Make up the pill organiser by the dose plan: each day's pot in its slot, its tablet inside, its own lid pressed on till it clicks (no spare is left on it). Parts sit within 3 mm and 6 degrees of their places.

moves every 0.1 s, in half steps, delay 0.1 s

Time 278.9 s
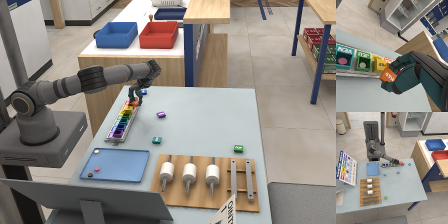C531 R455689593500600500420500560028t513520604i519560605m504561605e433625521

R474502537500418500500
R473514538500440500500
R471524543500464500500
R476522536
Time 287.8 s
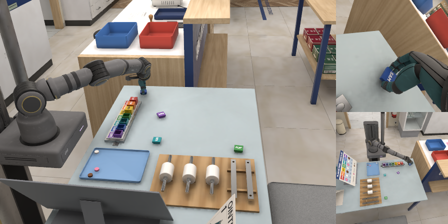C531 R459705648500600500492500600028t513520604i517561605m503561605e425636557

Rm500489497
hold
hold
R501468499
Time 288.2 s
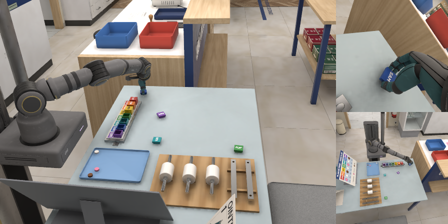C531 R459705648500600500492500600028t513520604i519560605m504561605e425636557

R500438494e505470487
R497414476501502501500
R492416450501504501500
R485440419500506500500
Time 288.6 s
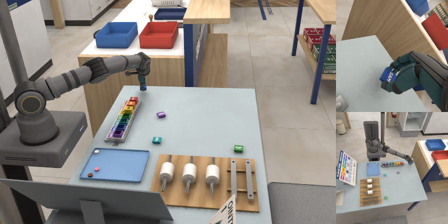C531 R459694646500600500492500600028t512520604i519560605m504561605e427627551

R479470394499508501500
R475492379499510501500
R474498372500510503500
R474500372500510503500
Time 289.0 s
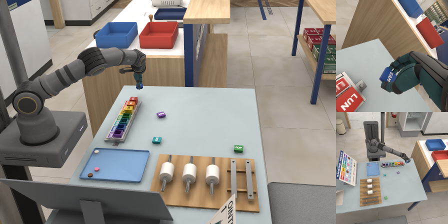C531 R455689628500600500498500600028t512520604i519560605m504561605e427612533

R476500373499510501500
R475500376499510501500t504528490i498481494m500490497
R474500374499508501500
R474500374500508503500
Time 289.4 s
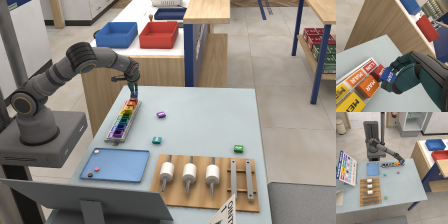C531 R451689609500600500503500600028t513520604i518560605m504561605e424605520

R476500373500510503500
R477500374500510503500
R477500374499510501500
R475500376500510500500
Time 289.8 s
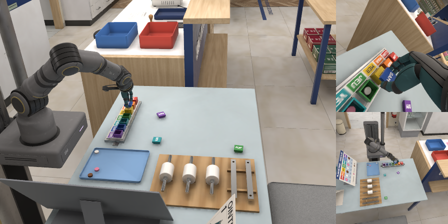C531 R446689584500600500510500600028t514519604i517560605m503560605e413599499

R477502380500512500500
R480514396
R485524416500506503500
R491522449
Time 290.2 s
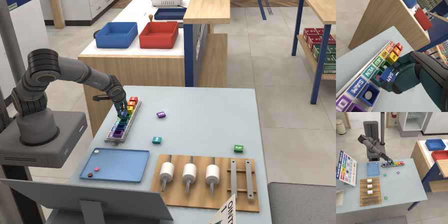C531 R442691564500600500516500599028t514519604i517560605m503560605e402599485

R497512476
hold
hold
hold
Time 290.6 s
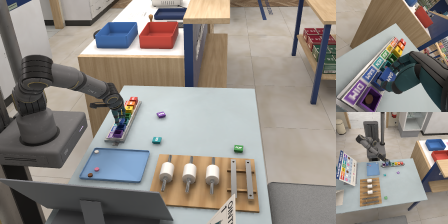C531 R441693559499600500517500599028t514519604i517560605m503560605e401600483

R501502499500498500500t501528490
R501506499500496500500
R501510499500494500500
R501512499500494500500
R501514499
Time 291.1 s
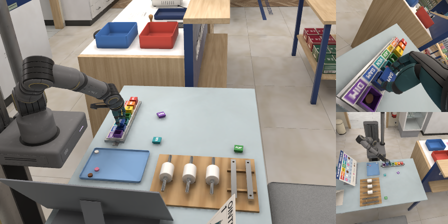C531 R441694559499600500514500599028t513519604i517560605m503560605e402601483

R501514499
R501514499500498500500
R500512500
R501514499
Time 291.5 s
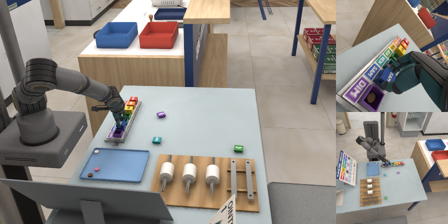C531 R441697559499600500513500599028t513520604i517560605m503560605e404603483

R501514499
R501514499
R501516499
R501520499
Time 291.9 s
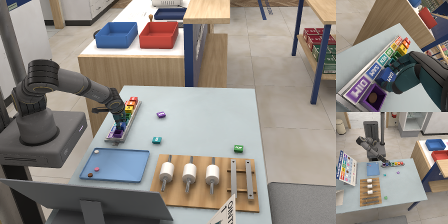C531 R441698559499600500512500599028t513519604i517560605m503560605e405604483

R501522499
R503500500
hold
hold
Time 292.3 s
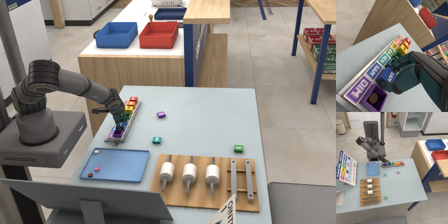C531 R441698559499600500512500599028t513519604i517559605m503560604e405604483

R501502499
hold
hold
R501500499
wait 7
Rt502525492i500484496m500492498
Rt501511498i500493499m500497499
Rt500499500i500501500m500501500
Rt500499500
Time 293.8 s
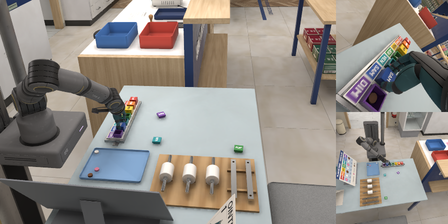C531 R441698559499600500512500599029t513519604i517560605m503560605e405603483

Rt500499500i500502500m500502500
Rt500498500i500502500m500502500
Rt500497500i500503500m500504500
Rt500496500m500503500
R500496500m500501500
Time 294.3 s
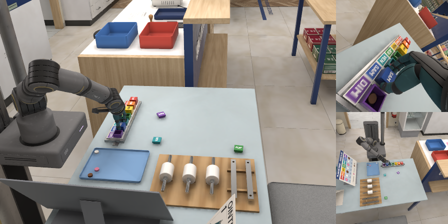C531 R441698559499600500512500599034t513516604i517564605m503563605e405603483

R500472500i500499499m500501500
R500438497t499496499i500499499m500501500
R502402496t499497500i500499500m500499500
R503380494t499500500
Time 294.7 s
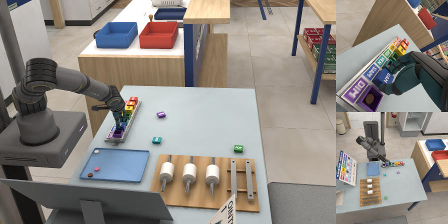C531 R441692559499600500512500599038t513513604i517563604m503564605e399600482

R503370492i500501501m500500501
R505366487t500502500
R509366481i501500500
R514366474
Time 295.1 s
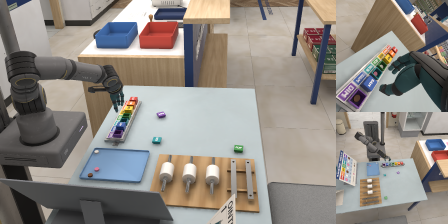C531 R442669558500600500512500599038t512513604i517564605m503564605e387595481

R519368464
R523372454501502501500t500501500
R529384443500516500500
R534396436499534501500
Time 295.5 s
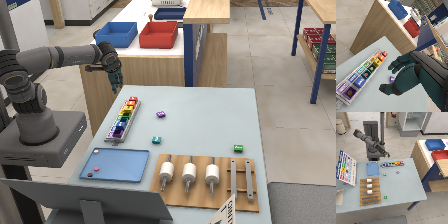C531 R445646551500600500513500599037t512514604i518564605m503564606e381594479

R539414424496556501500
R545428416496570501500
R551448402496578501500
R557466391497578503500
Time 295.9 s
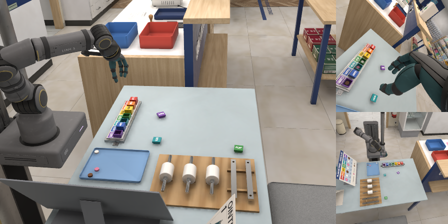C531 R452631538499600499546502589037t512514604i518564605m503564606e371590483

R559482381497576503500
R558492376497572503500
R552496373497570503500
R545500372497570503500e497476541
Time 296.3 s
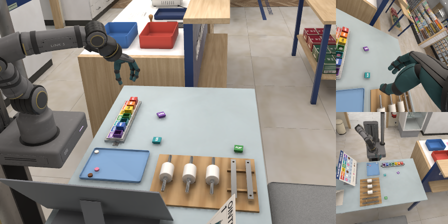C531 R462628517496600498581504559037t512514604i518564605m503564606e367587488

R534500368497570503500
R524500367496570504500
R513500366497572503500
R505500370497576503500
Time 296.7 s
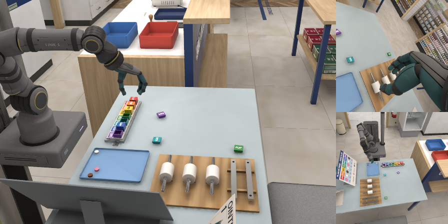C531 R467628494493600500598507520037t512514604i518564605m503564606e368583495

R494500372497580503500
R485500375498582504500
R476500373500584503500
R469500371500584503500
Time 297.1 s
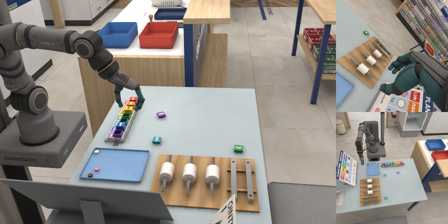C531 R465628471491600503595509472037t512514604i518564605m503564606e371580503

R460498371500582503500
R454498371500580503500
R450500372500580503500
R449502373500580503500
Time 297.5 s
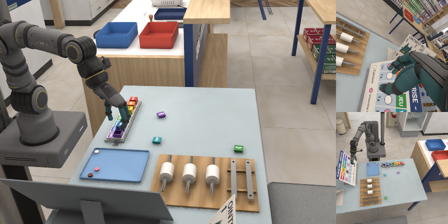C531 R458627449493599508570511429037t512514604i518564605m503564606e374580502

R449502373500580503500
R447502375500578503500e523532436
R446502373501578501500
R447502372501578501500
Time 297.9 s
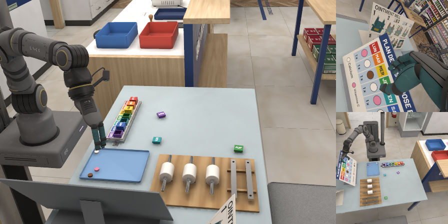C531 R448627427497599512529512405037t512514604i518564605m503564606e378586491

R451502382501574501500
R459504396501564501500
R472504431500544503500
R487504465500522503500
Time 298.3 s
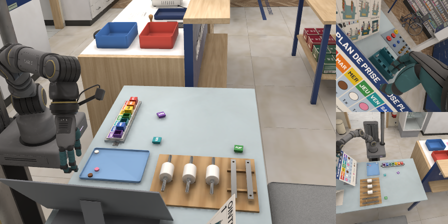C531 R439627407503599514486514402037t512514604i518564605m503564606e386595480

hold
hold
hold
hold
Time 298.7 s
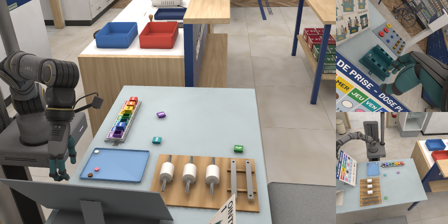C531 R438627404503599514481514403037t512514604i518564605m503564606e388596479

hold
R501500501
hold
R501500501
R501500501
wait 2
R501522501
R501546504
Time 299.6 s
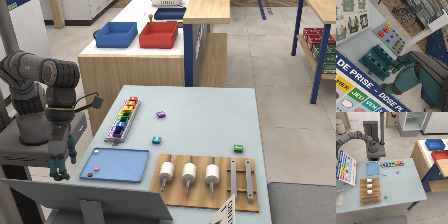C531 R439628405502599514481514403037t512514604i518564605m503564606e387596480

R501562507500502500500
R501566510t500502500i500498500m500497499
R501564516t500503500m500498499
R503560521t501514498i499491499m500495499e483490505
